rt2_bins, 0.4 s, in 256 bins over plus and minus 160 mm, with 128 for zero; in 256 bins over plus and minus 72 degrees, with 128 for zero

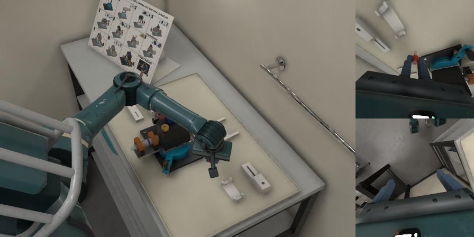R 372 -189 1167, 0 0 -100, 0 100 0, 110. L 465 366 955, 11 33 -94, -96 29 -1, 17. Base. Camera 310 -386 1935, 4 69 -72, 100 -6 0

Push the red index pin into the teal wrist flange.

0 128 128 128 128 128 128 0 48 154 127 129 128 137 255 128 128 128
